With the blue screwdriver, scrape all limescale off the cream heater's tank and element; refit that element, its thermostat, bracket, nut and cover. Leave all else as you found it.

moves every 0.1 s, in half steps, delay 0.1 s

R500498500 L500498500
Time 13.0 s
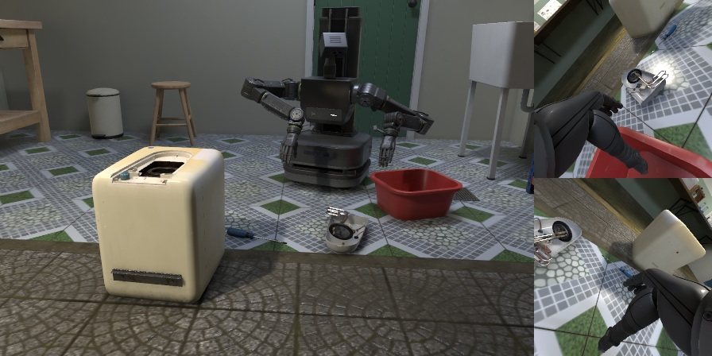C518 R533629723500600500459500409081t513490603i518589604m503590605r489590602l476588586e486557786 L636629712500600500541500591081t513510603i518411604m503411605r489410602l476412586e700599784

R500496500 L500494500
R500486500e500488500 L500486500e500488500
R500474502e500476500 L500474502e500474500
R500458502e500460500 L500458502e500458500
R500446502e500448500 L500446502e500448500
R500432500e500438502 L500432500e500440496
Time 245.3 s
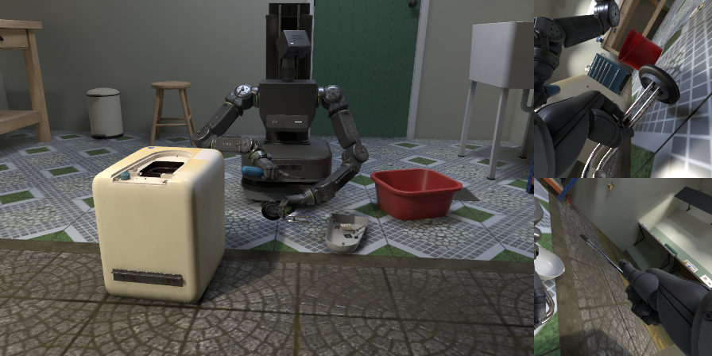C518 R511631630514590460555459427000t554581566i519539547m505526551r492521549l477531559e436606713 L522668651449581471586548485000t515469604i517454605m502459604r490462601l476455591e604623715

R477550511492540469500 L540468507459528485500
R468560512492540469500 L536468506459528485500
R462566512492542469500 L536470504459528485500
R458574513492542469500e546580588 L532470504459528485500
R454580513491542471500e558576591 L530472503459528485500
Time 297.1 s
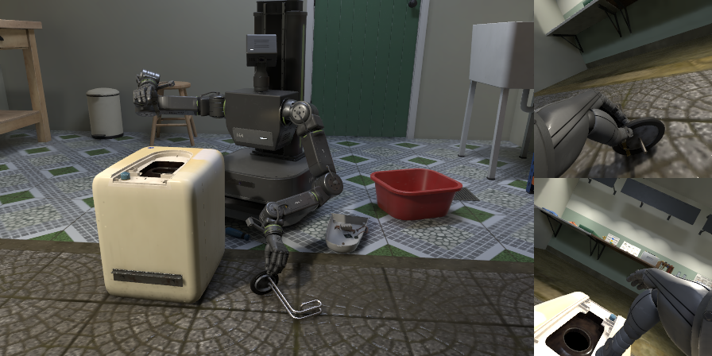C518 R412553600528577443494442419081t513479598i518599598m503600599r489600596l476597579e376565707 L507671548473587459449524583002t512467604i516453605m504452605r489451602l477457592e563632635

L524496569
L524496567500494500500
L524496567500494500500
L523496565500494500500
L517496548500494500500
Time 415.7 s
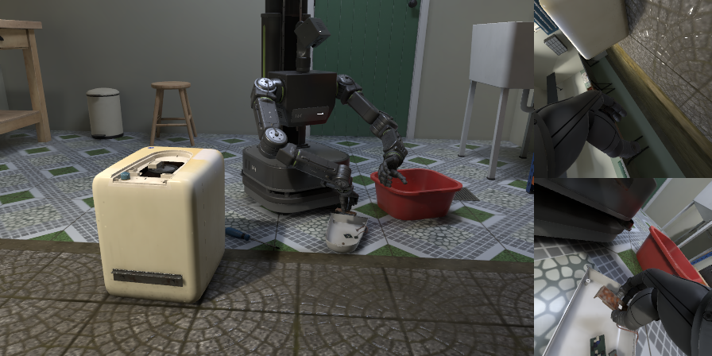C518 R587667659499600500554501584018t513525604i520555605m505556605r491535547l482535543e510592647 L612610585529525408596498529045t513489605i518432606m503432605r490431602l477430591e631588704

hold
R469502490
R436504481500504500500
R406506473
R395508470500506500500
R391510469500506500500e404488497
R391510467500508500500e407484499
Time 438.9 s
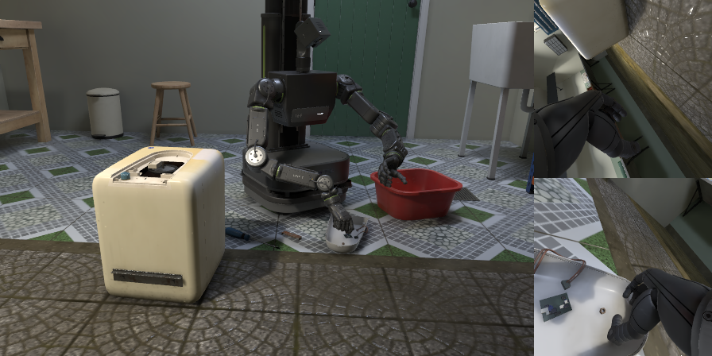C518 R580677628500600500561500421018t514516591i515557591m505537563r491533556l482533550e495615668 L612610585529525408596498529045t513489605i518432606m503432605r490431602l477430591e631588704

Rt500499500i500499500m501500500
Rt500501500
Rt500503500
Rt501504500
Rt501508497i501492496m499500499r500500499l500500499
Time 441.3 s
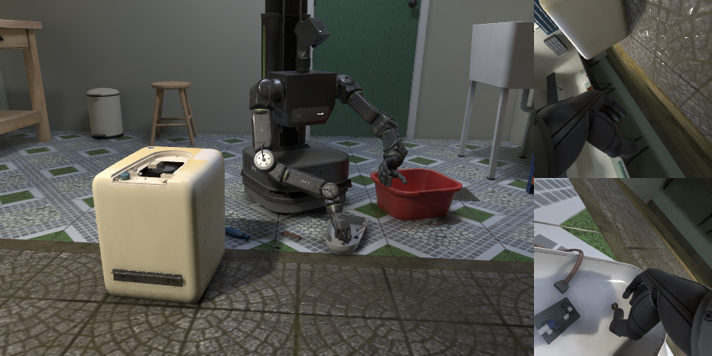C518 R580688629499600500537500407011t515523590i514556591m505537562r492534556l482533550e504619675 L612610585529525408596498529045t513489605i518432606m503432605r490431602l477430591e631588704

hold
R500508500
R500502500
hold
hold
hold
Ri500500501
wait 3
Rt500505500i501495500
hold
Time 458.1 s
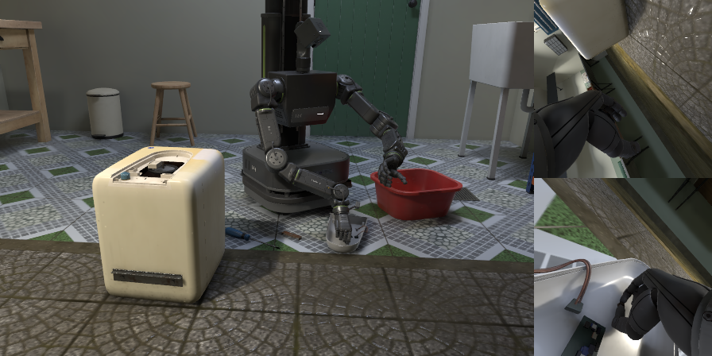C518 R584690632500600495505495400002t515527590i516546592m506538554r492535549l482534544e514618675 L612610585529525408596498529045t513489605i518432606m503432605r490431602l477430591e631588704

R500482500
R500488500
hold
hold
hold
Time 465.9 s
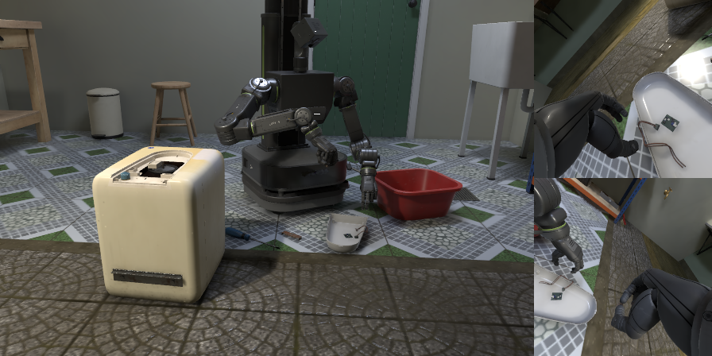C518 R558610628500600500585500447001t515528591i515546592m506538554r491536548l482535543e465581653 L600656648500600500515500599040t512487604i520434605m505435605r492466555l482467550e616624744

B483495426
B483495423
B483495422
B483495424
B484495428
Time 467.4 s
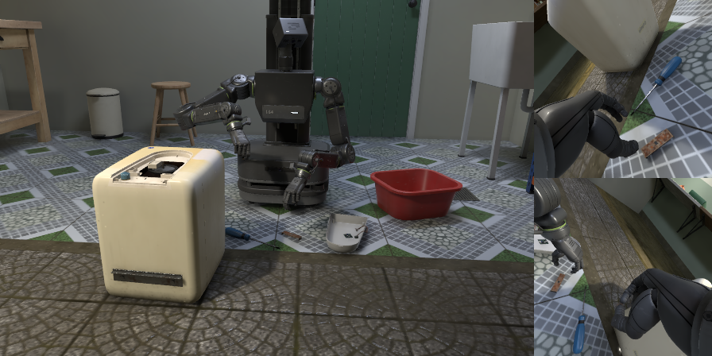C518 R483610650500600500546500411001t515528591i515546592m506538554r491536548l482535543e416581719 L530656646500600500563500578040t512487604i520434605m505435605r492466555l482467550e591624721

L502546500
L502568500
L502572502
L502556502
hold
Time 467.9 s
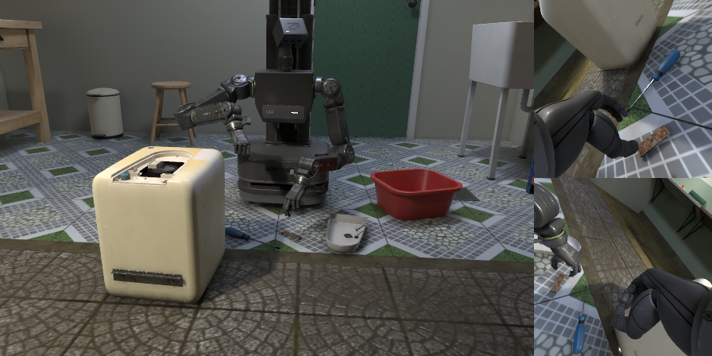C518 R483610650500600500546500411001t515528591i515546592m506538554r491536548l482535543e416581719 L530664646500600500563500578040t512487604i520434605m505435605r492466555l482467550e591624722

hold
hold
hold
hold
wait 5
L498536500500498500500t501498500i500501500e500498496
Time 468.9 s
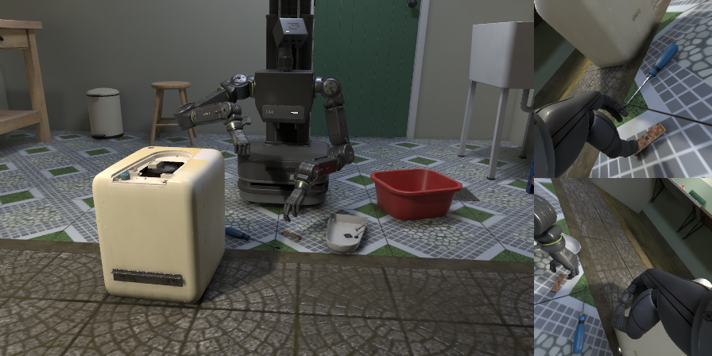C518 R483610650500600500546500411001t515528591i515546592m506538554r491536548l482535543e416581719 L530668646500600500563500578040t512487604i520434605m505435605r492466555l482467550e591624723

L498570502500496500500t501491500i500504500m500503500r500500499l501500499e501498494
Rt499504498 L500590502t500498500i500502500m500501500r500500501l501500500e497500494
L500586504500496502500t500493499i500504499m500504499r500500499e490500497
L500570502t500503500i501500500m500500501r500500501e493498493
L500554502e493498491
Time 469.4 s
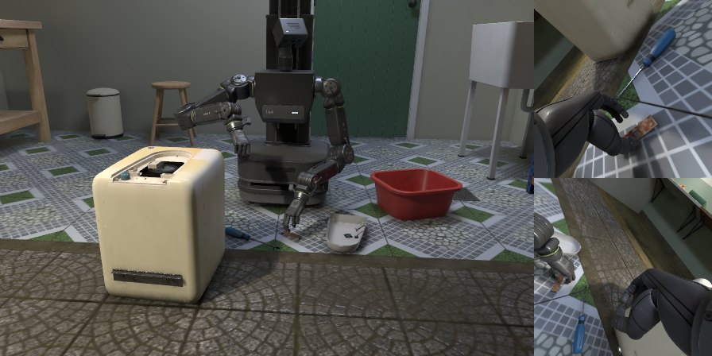C518 R483610650500600500546500411002t514528591i515546592m506538554r491536548l482535543e416581719 L530681647500600500561500579031t513481604i520438605m505438604r492466555l482467550e590624722

L500540500m500498501
L500528500i500499500
L500518500
hold
hold
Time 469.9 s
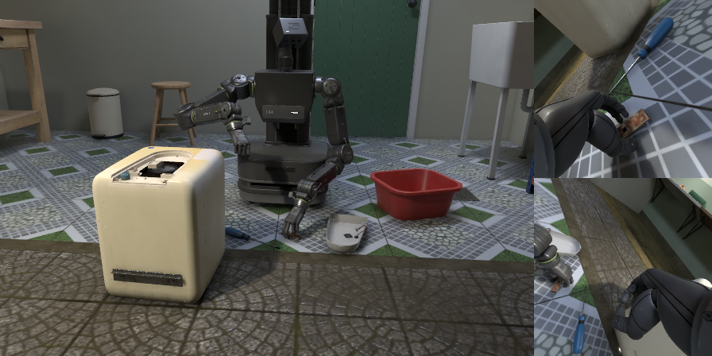C518 R483610650500600500546500411002t514528591i515546592m506538554r491536548l482535543e416581719 L529688646499600500561501579035t513484604i520436605m505437605r492466556l483467550e589624721

hold
hold
L502498502
L502492502i499500500
Lt500501501
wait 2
L500496500
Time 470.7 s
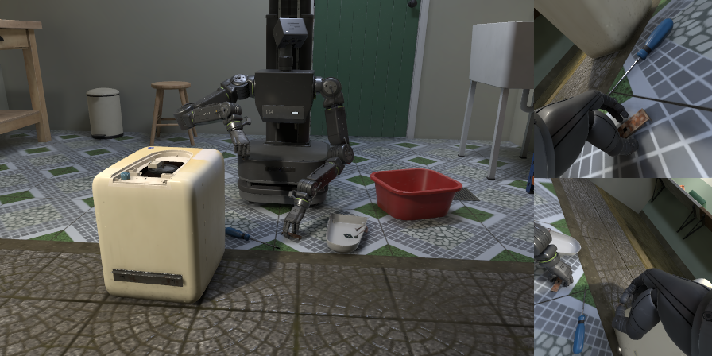C518 R483610650500600500546500411002t514528591i515546592m506538554r491536548l482535543e416581719 L530687647499600500561500579037t513486605i519436605m505436605r492466556l483467550e589624721

Li501500500
Lt500499499
Lt500495499i500502500m500503500
Lt500494500i500508500m500509500
Lt500491500i500510500m500510500
Lt500496500i500505500m500506500
Lt500495500i500504500m500504500
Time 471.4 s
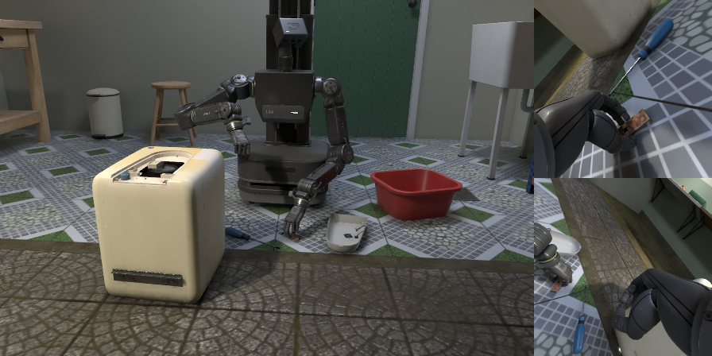C518 R483610650500600500546500411002t514528591i515546592m506538554r491536548l482535543e416581719 L530687647499600500561500579022t513478605i520444605m505444606r492466556l483467550e589624721

Lt500498499i500501500m500502499
Lt500492498i499504499m500504498r500500498l500500499
Lt501487496i499506498m500507497l500500498
Lt501486496i499507498r500500497
Lt501486496i499507498m499507497l501500498
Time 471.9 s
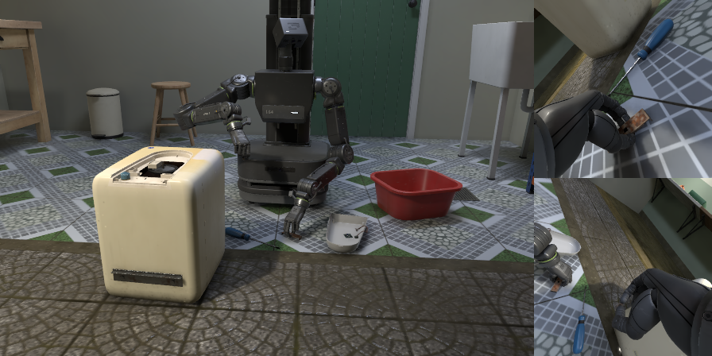C518 R483610650500600500546500411002t514528591i515546592m506538554r491536548l482535543e416581719 L530687647499600500561500579018t513476604i520446605m506446605r492466554l482467549e589624721

Lr500500498l501500498
Lr500500498
Lm500507498r500500498l500500498
hold
Lr500500498l500500498
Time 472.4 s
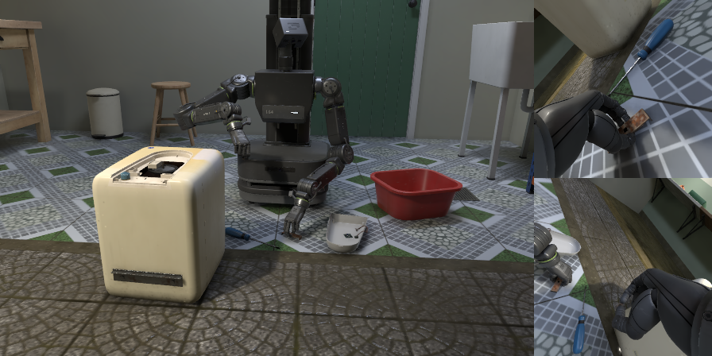C518 R483610650500600500546500411002t514528591i515546592m506538554r491536548l482535543e416581719 L530687647499600500561500579018t513476604i519446605m505446605r492467551l483467546e589624721

hold
hold
L500484500r500499498l500499498
L500466500
L500440500
L500422500
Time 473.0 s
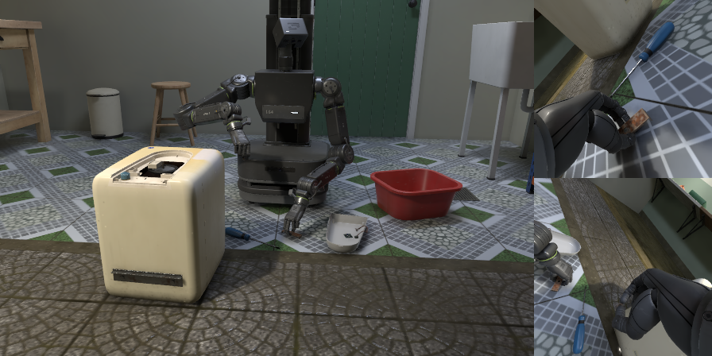C518 R483610650500600500546500411002t514528591i515546592m506538554r491536548l482535543e416581719 L530684647499600500561500579018t513476604i519446605m505446605r492466548l482466543e590624721

L502406500r499499499l500499500
L500402500
L500424500
hold
hold
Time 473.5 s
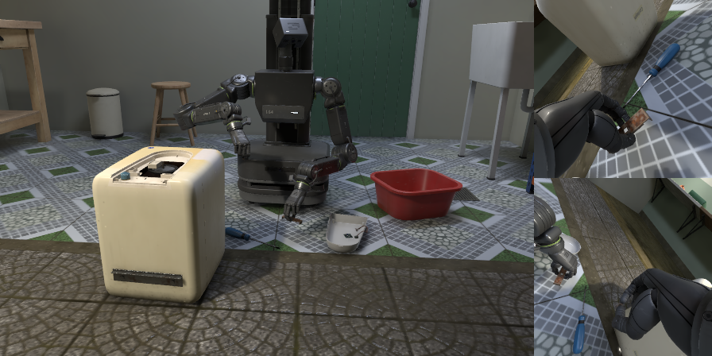C518 R483610650500600500546500411002t514528591i515546592m506538554r491536548l482535543e416581719 L530668647499600500561501579018t513476604i519446605m505446605r491465547l482465543e594623721

L500492500
hold
hold
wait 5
L494466479498510504500
L489432458495518507500
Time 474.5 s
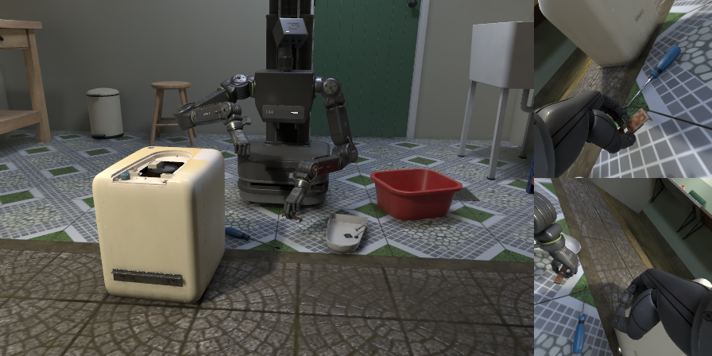C518 R483610650500600500546500411002t514528591i515546592m506538554r491536548l482535543e416581719 L530667647499600500561500579018t513476604i519446605m505446605r491465547l482465543e594623720

L485402442491526511500
L482390433490530513500
L482386431490532515500
L482386431490532515500
L482386431490532515500
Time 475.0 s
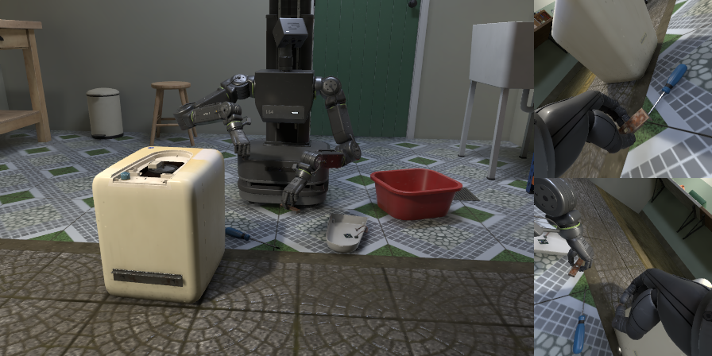C518 R483610650500600500546500411002t514528591i515546592m506538554r491536548l482535543e416581719 L527651636493600496572508569018t513476604i519446605m505446605r491465547l482465543e595618709

L482386429490532515500
L482386429490532515500
L482386431490532515500
L482384431488532515500
L482384431488532515500
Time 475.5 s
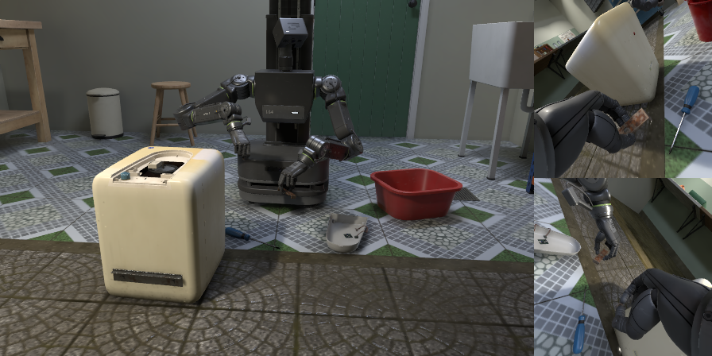C518 R483610650500600500546500411002t514528591i515546592m506538554r491536548l482535543e416581719 L523630623482598493584519551018t513476604i519446605m505446605r491465547l482465543e593608694

L482384431488532515500
L482390433490530515500
L487418452493522511500
hold
L497478490498506504500
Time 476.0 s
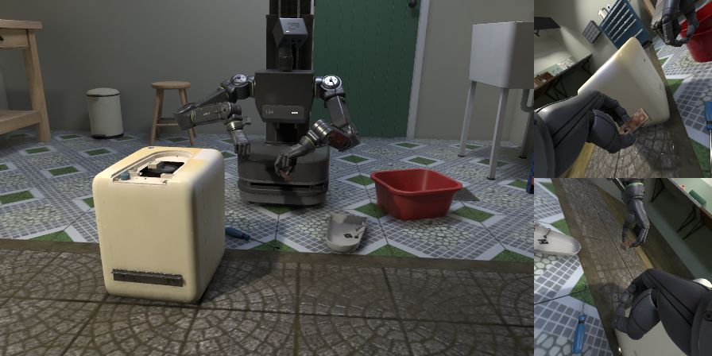C518 R483610650500600500546500411002t514528591i515546592m506538554r491536548l482535543e416581719 L519609610472596491590529532018t513476604i519446605m505446605r491465547l482465543e587594681

hold
hold
hold
hold
R500492500e500494500 L500492502e498494500
R500480500e500482500 L500480502e498482500
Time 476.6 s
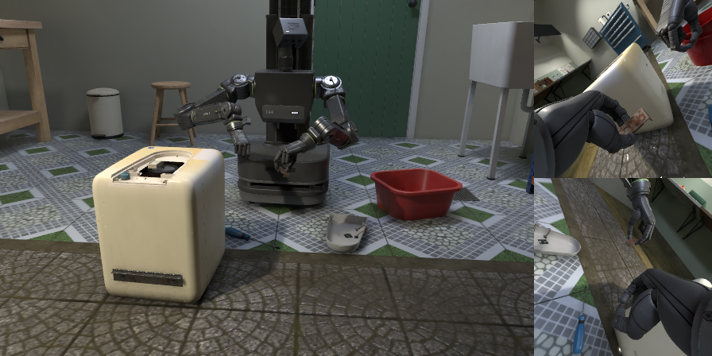C518 R483610650500600500546500411002t514528591i515546592m506538554r491536548l482535543e416581719 L519606609470595491590531529018t513476604i519446605m505446605r491465547l482465543e585592680

R500462500e500464500 L500462500e498464500
R500446502e500450498 L500446500e498450500
R500432502e500442496 L500432500e500440498
R502432502e500440496 L500432502e500440498
R502434500e502442498 L502434502e500442498
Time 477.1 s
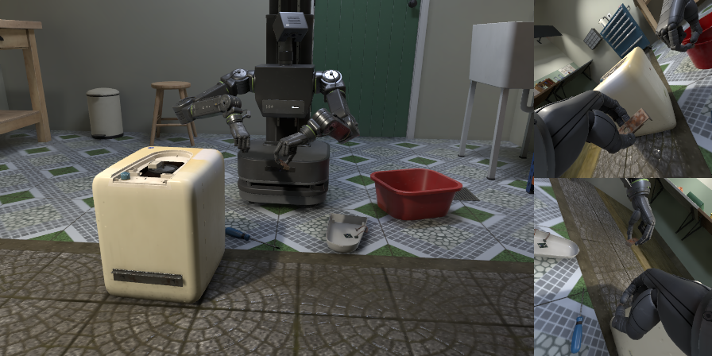C518 R482601650500600500546500411002t514528591i515546592m506538554r491536548l482535543e415574718 L518598608470595491590531529018t513476604i519446605m505446605r491465547l482465543e585586680

R502438500t501505499e502444498 L502440502e498442500
R500440500e502442500 L502440500e498442500
R500442500e500442500 L500442500e498442500
R500442502e500444500 L500442500t500486496i500506498m499507497r500499499e498442500
R500442502e500444500 L500440502e500442500
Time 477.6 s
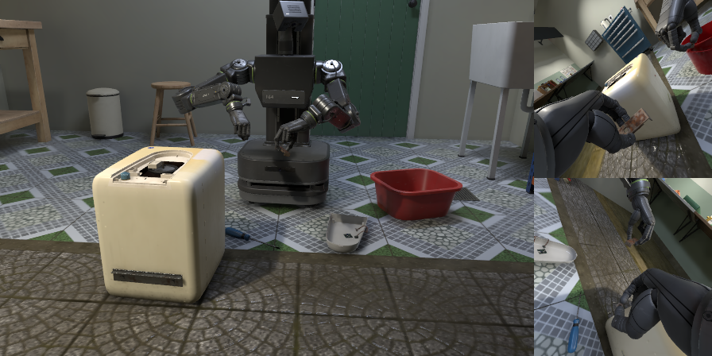C518 R483590650500600500546500411002t515527592i516545592m506538554r491536548l482535543e415563718 L519586608470595491590531529018t513476604i519446605m505446605r491465547l482465543e585575680

R500442502e500444500 L500440502e500442500
R500444500e500444500 L500442502e500444500
R500446500e502446500 L500446500e498446500
R500450500e502448500 L500450500e498448502
R500458502e502452502 L500460500e498452504
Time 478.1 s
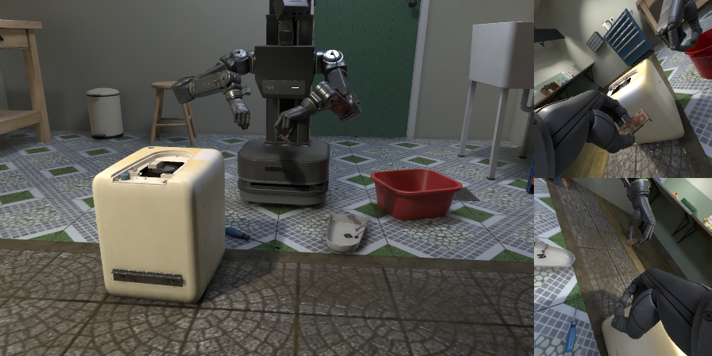C518 R482579650500600500546500411002t515527592i516545592m506538554r491536548l482535543e415552718 L518575608470595491590531529018t512476604i520446605m505446605r491464547l482465543e585564680

Rt501506497i501496498 L502472502e498466504
L502486502e500482502
hold
hold
R502496500
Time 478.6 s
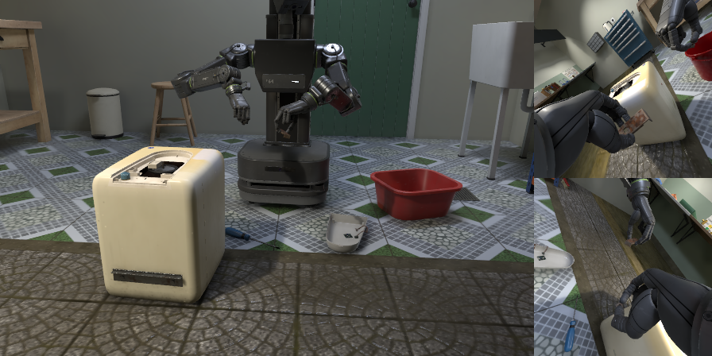C518 R482575650500600500546500411002t515527592i516545592m506538554r491536548l482535543e415546719 L519572609470595491590531529018t512476604i520446605m505446605r491464547l482465543e585558680

hold
hold
B501500499
B507499492
B520496478
B535493461
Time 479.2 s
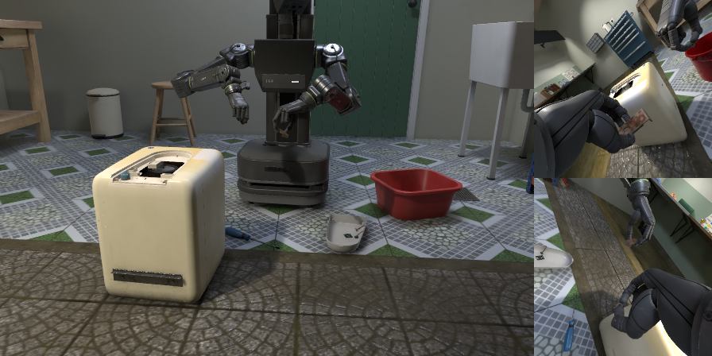C518 R480574649500600500545500411002t515527592i516545592m506538554r491536548l482535543e415546718 L516571607470595491591531528018t512476604i520446605m505446605r491464547l482465543e585558679

B546490448
B551489442
B551489442
B546490449
Lt502486496 B535493460
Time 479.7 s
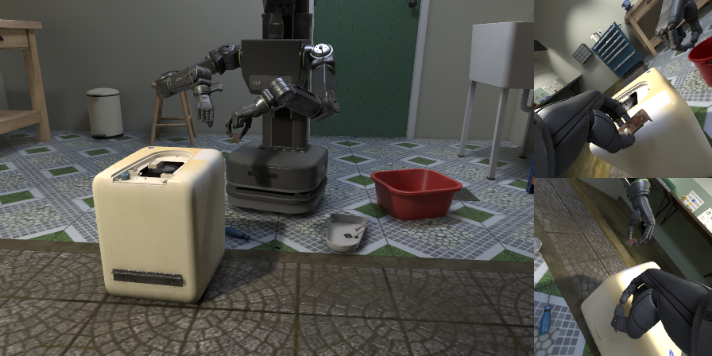C518 R448575637500600500527500404002t515527592i516545592m506538554r491536548l482535543e398546718 L475572589469595497595531510018t512476604i520446605m505446605r491464547l482465543e558558649

Rt500506496i500497499 B521496476
B510499488
B514500485
B528501470
B542501455
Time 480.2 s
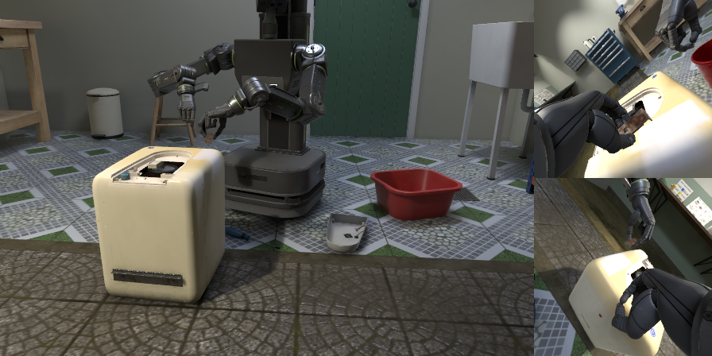C518 R434574635500600500519500402001t515529590i515547593m506538554r491536548l482535543e390546719 L457570584468595499595532501018t513476604i520446605m505447605r491464547l482465543e543558635

Ri501495497 B548501450
B545501452
B535501463
B519500479
hold
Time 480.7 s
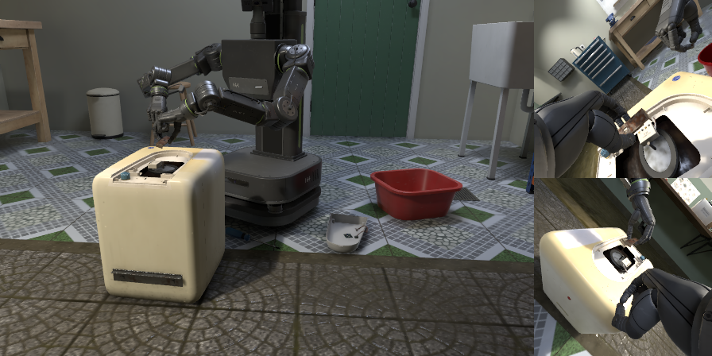C518 R409575628500600500503500400001t515529590i515547593m506538554r491536548l482535543e378546719 L423572575469595505594531486018t513476604i520446605m505447605r491464547l482465543e514558610

hold
hold
hold
hold
hold
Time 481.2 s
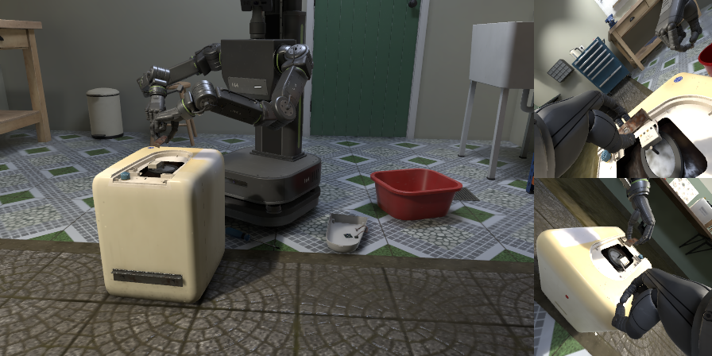C518 R409575629500600500503500400001t515529590i515547593m506538554r491536548l482535543e379546720 L423571575469595505594531486018t513476604i520446605m505447605r491464547l482465543e514558610

hold
hold
Rt500504498i501494496
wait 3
R490504469
R479508437
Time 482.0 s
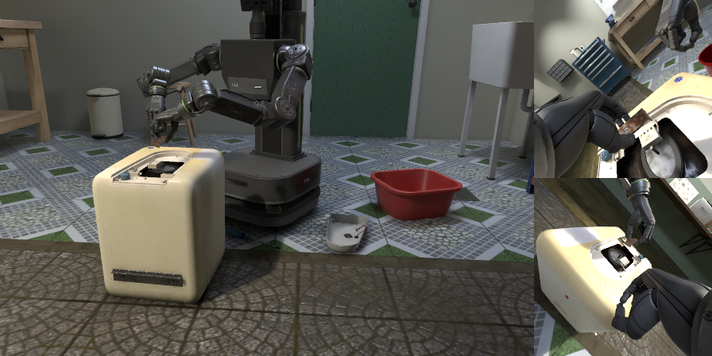C518 R409575629500600500503500400002t515528590i515546592m506538554r491536548l482535543e379546719 L423571575469595505594531486018t513476604i520446605m505447605r491464547l482465543e514558610

R470512410
R467514400
R466514395
R466514395
R470522410
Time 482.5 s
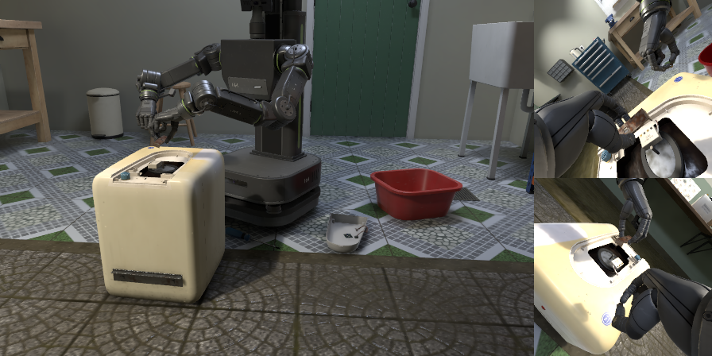C518 R404577614501600501503501400002t515528590i515546592m506538554r491536548l482535543e382547707 L423571575469595505594531486018t513476604i520446605m505447605r491464547l482465543e514558610

R476530429
R485540454
R491546475
R497544492
R498538498
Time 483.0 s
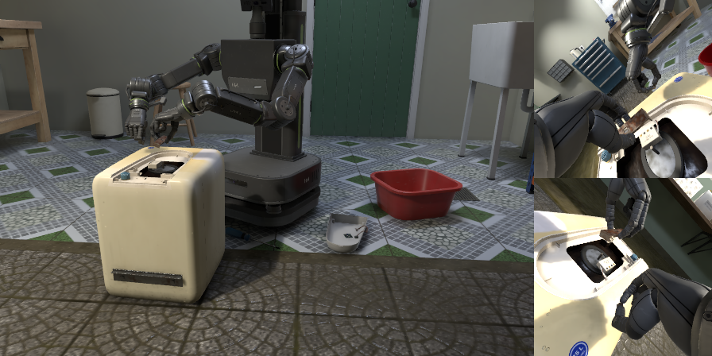C518 R399583600500600501503501400002t515528590i515546592m506538554r491536548l482535543e388548697 L423571575469595505594531486018t513476604i520446605m505447605r491464547l482465543e514558610

R500530500
R500520500
hold
R500506502
hold
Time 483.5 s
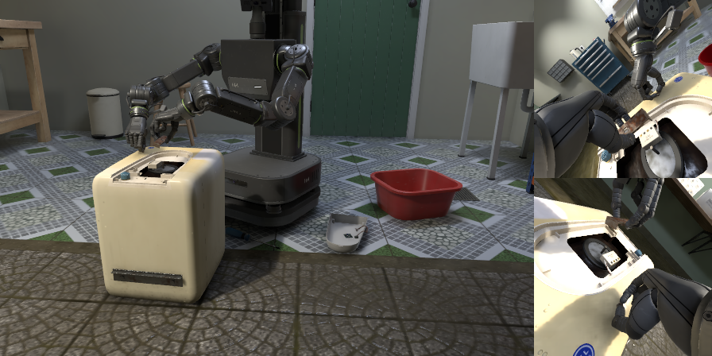C518 R399589600500600500503500400002t515528590i515546592m506538554r491536548l482535543e389550697 L423571575469595505594531486018t513476604i520446605m505447605r491464547l482465543e514558610

hold
hold
hold
hold
R502498502
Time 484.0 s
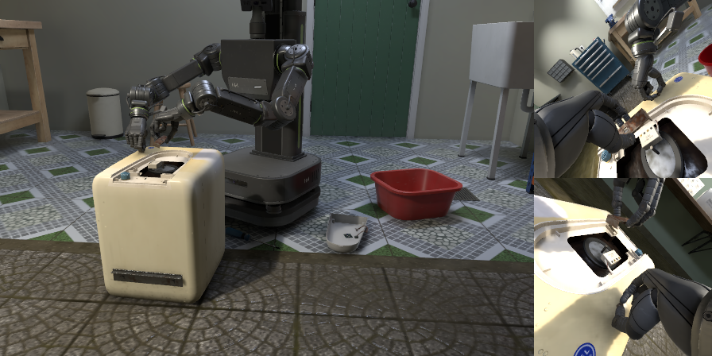C518 R399590600500600500503500400002t515528590i515546592m506538554r491536548l482535543e389550697 L423571575469595505594531486018t513476604i520446605m505447605r491464547l482465543e514558610

hold
hold
hold
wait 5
R502502500
R502504502 Li498507498
